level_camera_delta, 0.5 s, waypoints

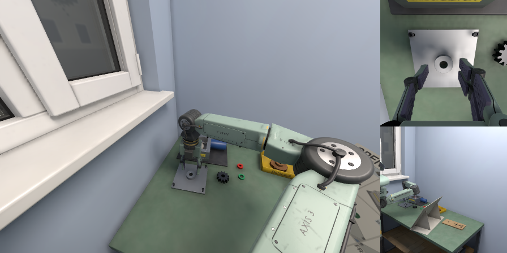R 4 470 419, 1 100 0, 98 -1 -21, 58. Base. Camera 536, 0 51 86, 100 0 0

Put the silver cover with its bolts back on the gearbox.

R499538498499498500500 B500500500
